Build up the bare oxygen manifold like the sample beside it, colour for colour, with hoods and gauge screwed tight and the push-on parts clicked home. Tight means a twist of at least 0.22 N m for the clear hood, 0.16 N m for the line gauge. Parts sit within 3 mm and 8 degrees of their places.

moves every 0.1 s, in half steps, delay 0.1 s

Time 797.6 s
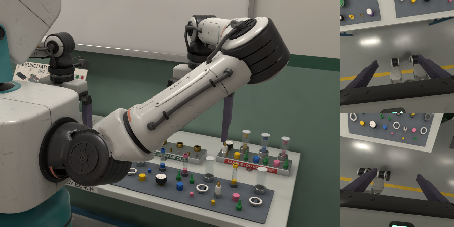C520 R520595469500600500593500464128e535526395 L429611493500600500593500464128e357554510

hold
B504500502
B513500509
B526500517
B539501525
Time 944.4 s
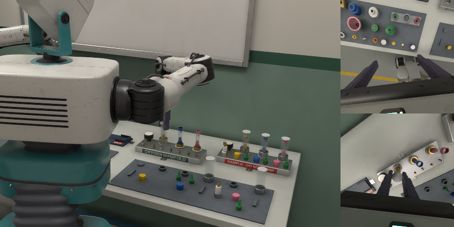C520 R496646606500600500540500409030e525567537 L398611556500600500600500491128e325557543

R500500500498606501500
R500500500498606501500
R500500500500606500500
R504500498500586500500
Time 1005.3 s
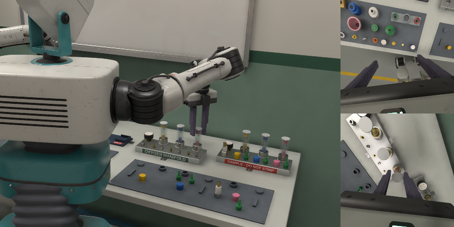C520 R531645592500600500576500565040e544559521 L398611556500600500600500491128e325557543

R500500500500392500500
R500500500502390499500
R502500499502390499500
R502500499500390500500
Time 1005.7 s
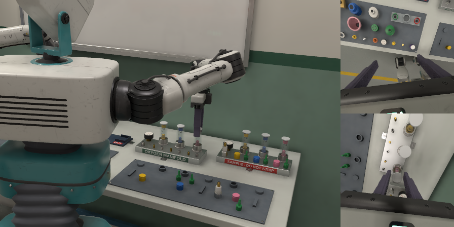C520 R531645592500600500514500599040e545560520 L398611556500600500600500491128e325557543

R500500500500392500500e500500500
R500500500500392500500
R498500501500390500500
R500502500500390500500
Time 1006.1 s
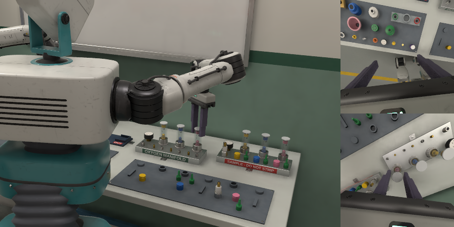C520 R531645592500600500436500577040e545561520 L398611556500600500600500491128e325557543

R501500502500390500500
R500500500500390500500
R500500500500392500500
R500500500500392500500e501498497
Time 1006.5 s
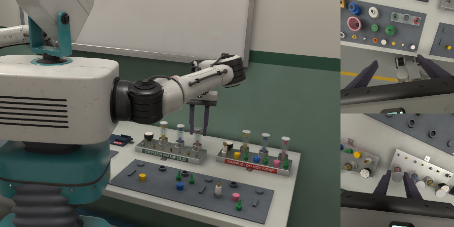C520 R531645592500600500400500504040e546563520 L398611556500600500600500491128e325557543

R500500500500390500500
R500500500500390500500
R500500500500390500500
R500500500500390500500
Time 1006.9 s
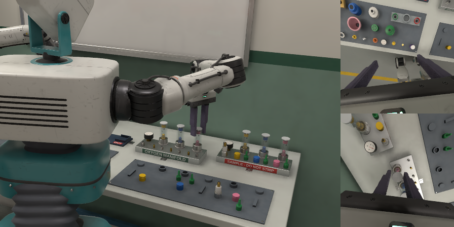C520 R531645592500600500438500422040e546565520 L398611556500600500600500491128e325557543

R500500500500392500500
R500500500500392500500
R500500500500390500500e500500500
R500500500500390500500
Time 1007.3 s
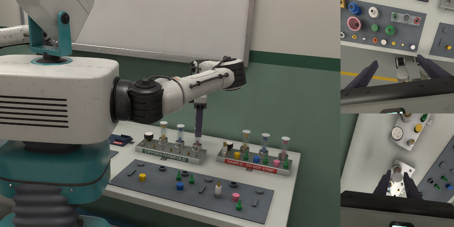C520 R531645592500600500505500400040e546566519 L398611556500600500600500491128e325557543

R500500500500390500500
R500502500500390500500
R500500500500392500500
R500500500500392500500e498496501
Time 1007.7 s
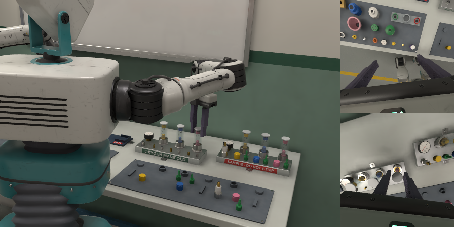C520 R531645592500600500578501437040e547567519 L398611556500600500600500491128e325557543

R500500500500390500500
R500498500500414500500
R500500500499460498500
hold
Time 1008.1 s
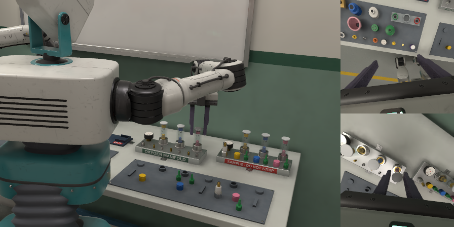C520 R531645592499600500600501501040e547567519 L398611556500600500600500491128e325557543

R500500500500500500500
R500500500500500500486
hold
hold
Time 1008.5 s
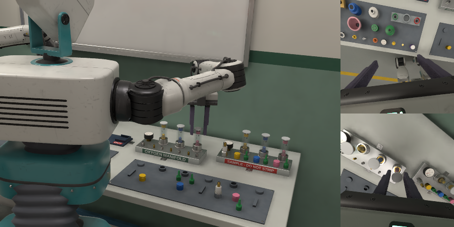C520 R531645592500600500600500502040e546567519 L398611556500600500600500491128e326557543

hold
R500500500500526500500
R500500500500570500494
R500500500500600500500
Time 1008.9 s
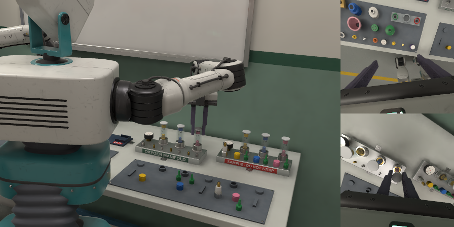C520 R531645592500600500597500478030e546567519 L398611556500600500600500491128e326557543

R500500500500608500500
R500500500500610500500
R500500500500610500500e498490501
R500500500500610500500
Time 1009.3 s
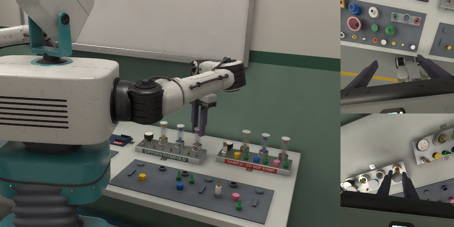C520 R531646592500600500558500418030e546567519 L398611556500600500600500491128e326557543

R500500500500610500500
R500500500500610500500
R500500500500610500500
R498500501500608500500
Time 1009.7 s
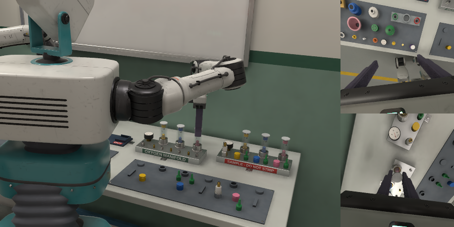C520 R531646592500600500478500402030e546565519 L398611556500600500600500491128e326557543

R498500501500608500500e496488502
R498500501500610500500
R500500500500610500500
R500500500500610500500
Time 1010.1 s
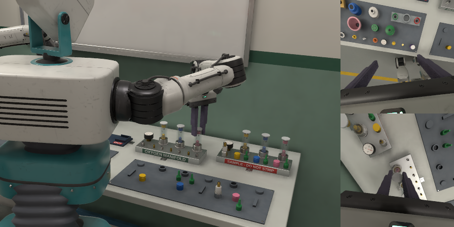C520 R531646592500600500408500460030e546564519 L398611556500600500600500491128e326557543

R500500500500610500500
R501500502500610500500
R501500502500610500500
R501500502500610500500e496490502
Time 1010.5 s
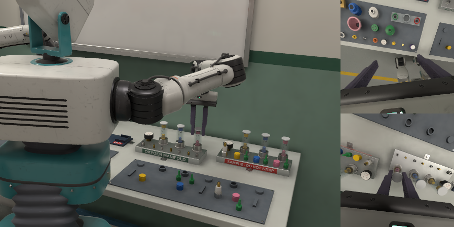C520 R531646592500600500409500541030e546563520 L398611556500600500600500491128e325557543

R501500502500610500500
R501500502500610500500
R501500502500610500500
R501500502500610500500
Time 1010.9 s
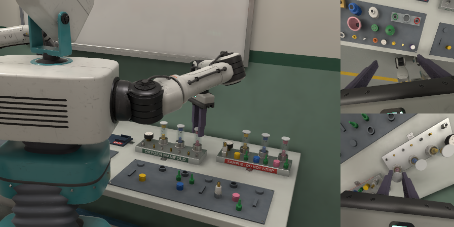C520 R531646592500600500469500595030e545562520 L398611556500600500600500491128e326557543

R500500500500610500500e496490502
R500500500500610500500
R500500500500610500500
R500500500500610500500
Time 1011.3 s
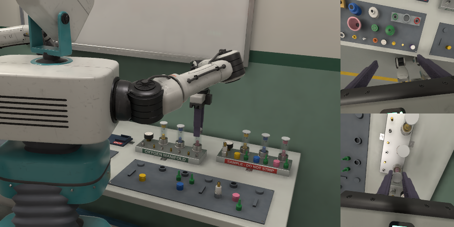C520 R531646592500600500541500591030e545560520 L398611556500600500600500491128e326557543

R500500500500610500500e496486500
R500500500500584500500
R500500500500540500500
hold
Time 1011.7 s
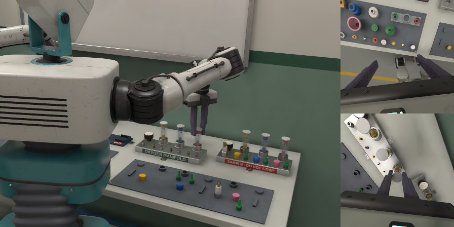C520 R531646592500600500590500543030e544558521 L398611556500600500600500491128e325557543

hold
R500500500500500500510
hold
hold
hold
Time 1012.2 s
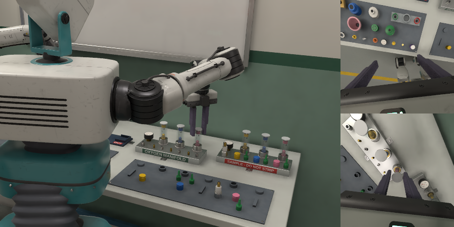C520 R531646592500600500590500543040e544558521 L398611556500600500600500491128e325557543

R500500500500492500500
R500500500500454500500
R500500500500412500500
R502500499500394500500
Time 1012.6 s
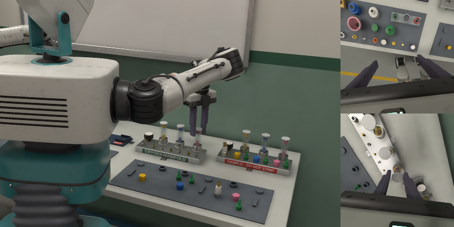C520 R531646592500600500577500564040e544559521 L398611556500600500600500491128e325557543

R502500499500390500500
R500500500500390500500
R500500500500390500500
R500502500500392500500
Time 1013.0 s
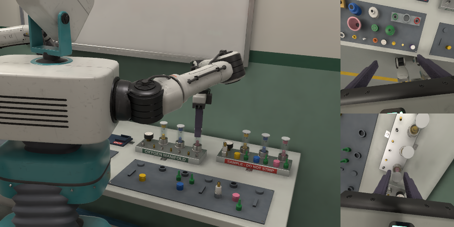C520 R531646592500600500494500600040e545561520 L398611556500600500600500491128e325557543

R500500500500392500500e501500497
R500500500500390500500
R498500501501390502500
R500500500501390502500
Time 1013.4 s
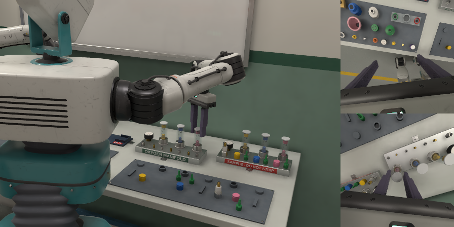C520 R531646592500600500429500570040e545562520 L398611556500600500600500491128e325557543

R502500499500390500500
R500500500502390499500
R500500500502392499500e502500499
R500502500500392500500
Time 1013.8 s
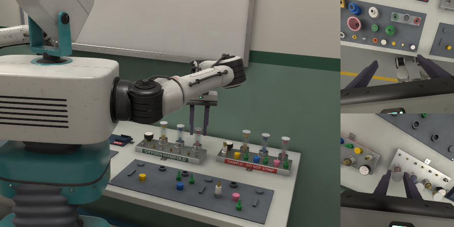C520 R531646592500600500401500484040e546564519 L398611556500600500600500491128e325557543

R498500501500390500500
R500500500500390500500
R502500499500390500500
R500500500500392500500
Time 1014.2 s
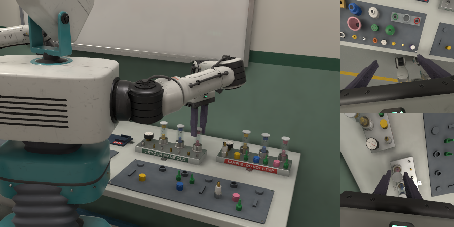C520 R531646592500600500437500422040e546565519 L398611556500600500600500491128e325557543

R498500501500392500500e498496501
R500500500500390500500
R500498500500390500500
R502500499500390500500
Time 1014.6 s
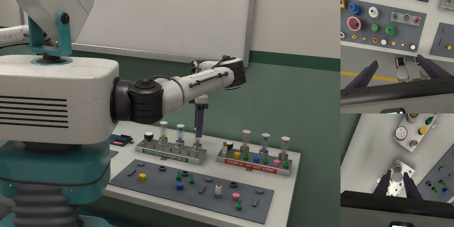C520 R531646592500600500515500401040e546565519 L398611556500600500600500491128e325557543

R500502500500390500500
R500500500500392500500
R500500500500392500500
R500500500500390500500e498496501
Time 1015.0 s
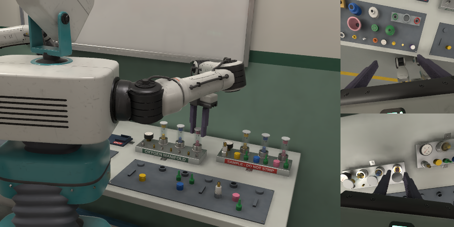C520 R531646592499600500583500445040e547567519 L398611556500600500600500491128e325557543

R500500500502398499500
R498498501502436499500
R500500500
hold
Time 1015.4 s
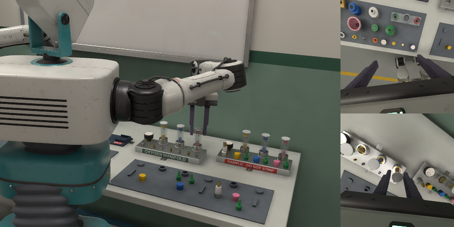C520 R531646592500600500600500502040e547567519 L398611556500600500600500491128e326557543

R500500500500500500486
hold
hold
hold
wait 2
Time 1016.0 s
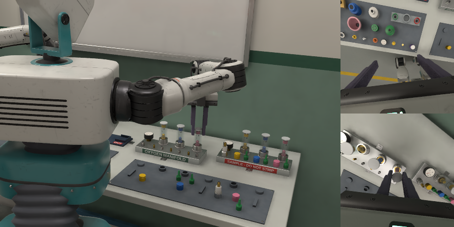C520 R531646592500600500600500502031e547567519 L398611556500600500600500491128e326557543

R500500500500508500500
R500500500498542501494
R500500500498580501500
R500500500498596501500
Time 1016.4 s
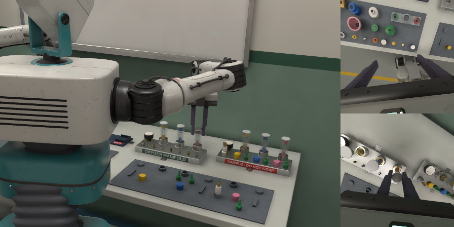C520 R531646592500600500599500488030e547567519 L398611556500600500600500491128e326557543

R500500500498600501500
R500500500498600501500
R500500500498600501500e496490502
R500500500498600501500
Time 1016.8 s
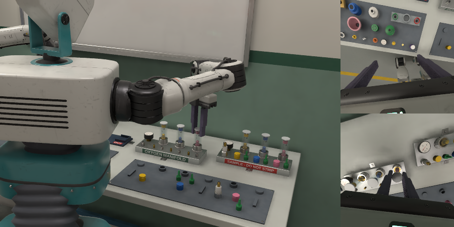C520 R531646592500600500557500418030e546566519 L398611556500600500600500491128e326557543

R500500500498600501500
R500500500501600502500
R500500500501600502500
R500500500501600502500
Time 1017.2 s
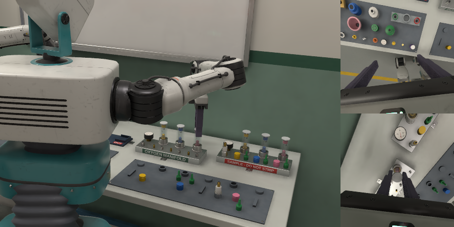C520 R531646592500600500494500400030e546565519 L398611556500600500600500491128e326557543

R500500500501600502500
R500500500501600502500e500492500
R500500500500596500500
R500500500500562500500
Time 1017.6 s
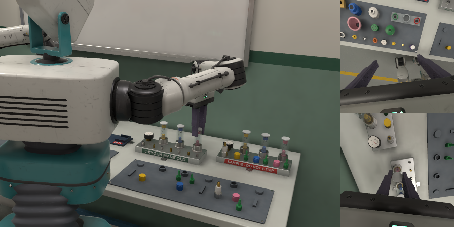C520 R531646592500600500422500437032e546564519 L398611556500600500600500491128e325557543

R500500500500524500500
hold
hold
R500500500500504500510
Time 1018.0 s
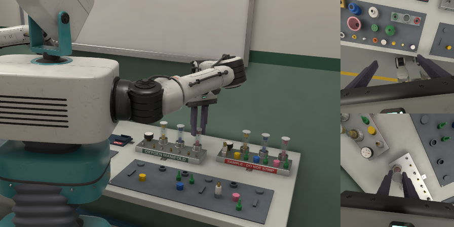C520 R531646592500600500412500452030e546564519 L398611556500600500600500491128e325557543

hold
hold
hold
hold
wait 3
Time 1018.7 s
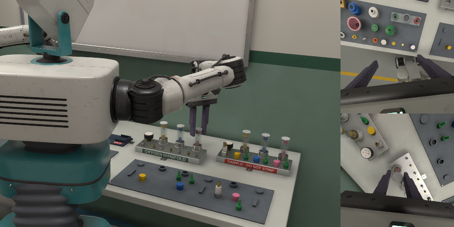C520 R531646592500600500412500453041e546564519 L398611556500600500600500491128e325557543

hold
hold
R500500500500460500500
R500500500500420500500
R500500500500408500500
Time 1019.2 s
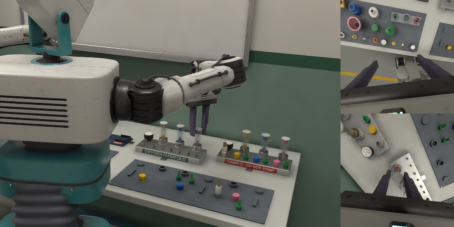C520 R531646592500600500418500443041e546564519 L398611556500600500600500491128e325557543

R500496500500414500500
R499476498500442500500
R502454495500472500500
R504448485500480500500e508472485
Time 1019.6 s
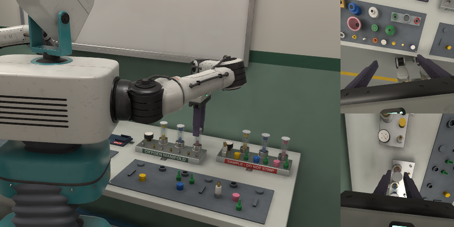C520 R531644592500600500464500407041e547565519 L398611556500600500600500491128e325557543

R505454470500476500500e516474474
R508472449499470498500
R512490434500468500500
R513502427498466501500
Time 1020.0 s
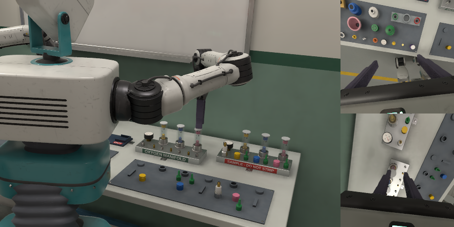C520 R532634585500600500482501402041e551560512 L398611556500600500600500491128e325557543

R513508427498466501500
R511512428498466501500
R511514428500466500500
R510514426500466500500
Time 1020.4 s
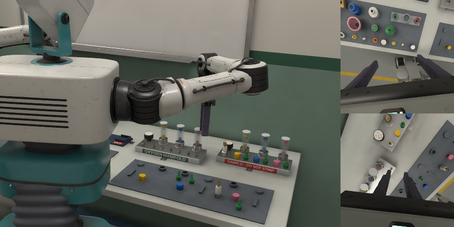C520 R535636569500600500509500400041e559563498 L398611556500600500600500491128e325557543

R512512425498464501500
R513512427497464499500
R513514427497466499500
R513514427498466501500
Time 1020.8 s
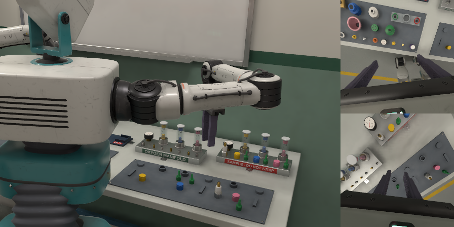C520 R538638553500600501536501407041e564568482 L398611556500600500600500491128e325557543

R513514427498466501500
R513514427500466500500
R511514428500466500500
R513514427497466499500
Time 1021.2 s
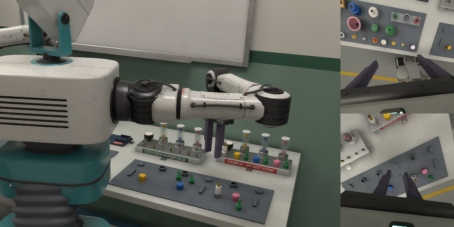C520 R540641536500600501559501419041e565574465 L398611556500600500600500491128e325557543

R513516427497466499500e484532423
R512522434500466500500e479534426
R507528443498468501500e480526436
R505530462497478499500e487508464
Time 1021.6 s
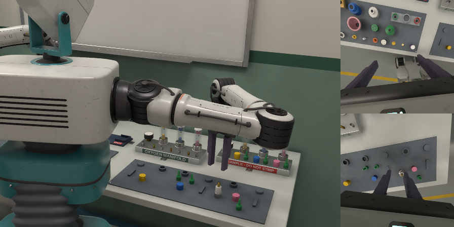C520 R543646519500600501580501440041e560582444 L398611556500600500600500491128e325557543

R505528482499486498500e493502481
R502518495
hold
hold
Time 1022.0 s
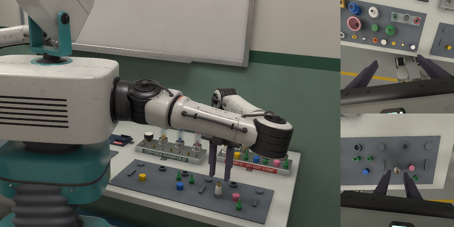C520 R544651515500600500585500447041e559582441 L398611556500600500600500491128e325557543

hold
R500524500
R499548498
R500552500
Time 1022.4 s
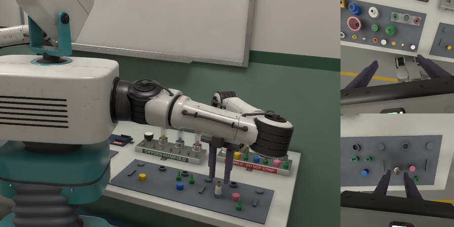C520 R544656515500600500585500447041e559581442 L398611556500600500600500491128e325557543

R500544500
R500528500
R500512500
hold
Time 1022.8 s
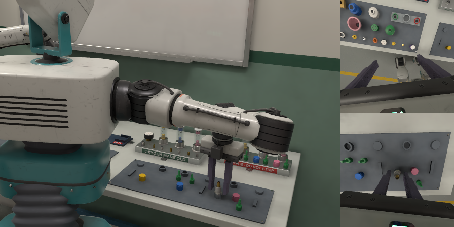C520 R544663515500600500585500447041e560580443 L398611556500600500600500491128e325557543

hold
R500500500500500500460
hold
hold
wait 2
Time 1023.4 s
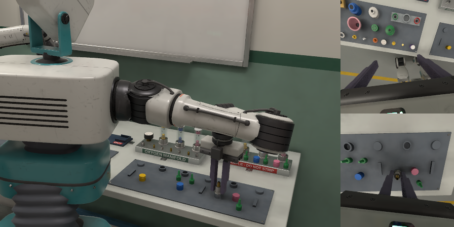C520 R544663515500600500585500447017e560580443 L398611556500600500600500491128e325557543

hold
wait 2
R493478508e501506506
R485456519500498500500e505502515
R470452539500496500500e515492544
